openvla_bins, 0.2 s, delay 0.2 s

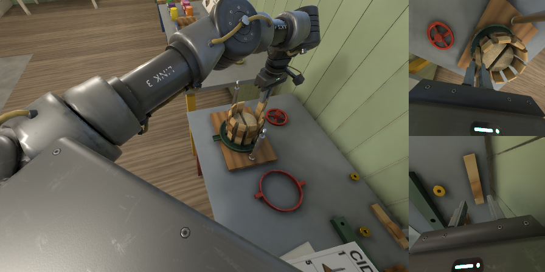R 649 287 527, 7 55 83, 96 -27 9, 46. L 233 -147 675, 1 57 82, -86 43 -29, 11. Base. Camera 683, 0 -57 -82

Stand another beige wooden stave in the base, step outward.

129 128 128 128 128 128 107 128 128 128 128 128 128 0 128 128 128
